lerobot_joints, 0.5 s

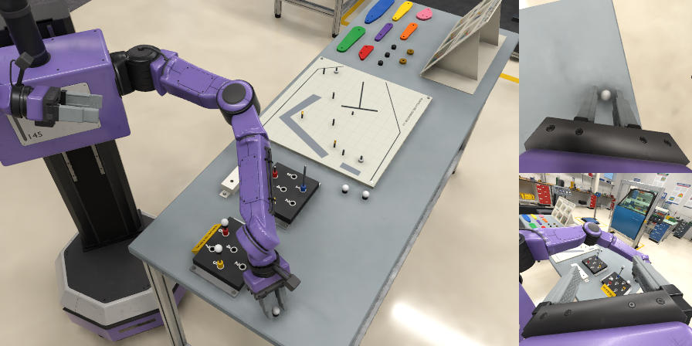R joints 137 43 82 138 69 17 32, 302 107 1195, 22 94 -25, 91 -11 40, 94. L joints 95 43 66 63 74 65 16, 688 367 824, 34 7 -94, 19 -98 0, 30. Torso joints 686. Base. Camera 1157 154 1869, -62 23 -75, 36 93 0
{"right_j1.pos": 137.2, "right_j2.pos": 43.4, "right_j3.pos": 82.3, "right_j4.pos": 137.8, "right_j5.pos": 69.4, "right_j6.pos": 16.6, "right_j7.pos": 31.9, "right_grip.pos": 100, "left_j1.pos": 95.0, "left_j2.pos": 43.0, "left_j3.pos": 65.9, "left_j4.pos": 63.4, "left_j5.pos": 73.6, "left_j6.pos": 65.3, "left_j7.pos": 15.9, "left_grip.pos": 32, "t1.pos": 686.0, "forward.pos": 0.0, "left.pos": 0.0, "turn_left.pos": 0.0}

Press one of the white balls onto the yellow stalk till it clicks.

{"right_j1.pos": 137.2, "right_j2.pos": 43.4, "right_j3.pos": 82.2, "right_j4.pos": 137.8, "right_j5.pos": 69.5, "right_j6.pos": 16.6, "right_j7.pos": 31.9, "right_grip.pos": 100, "left_j1.pos": 94.2, "left_j2.pos": 42.4, "left_j3.pos": 66.0, "left_j4.pos": 62.2, "left_j5.pos": 73.9, "left_j6.pos": 64.7, "left_j7.pos": 15.7, "left_grip.pos": 32, "t1.pos": 686.0, "forward.pos": -0.1, "left.pos": 0.0, "turn_left.pos": 0.0}
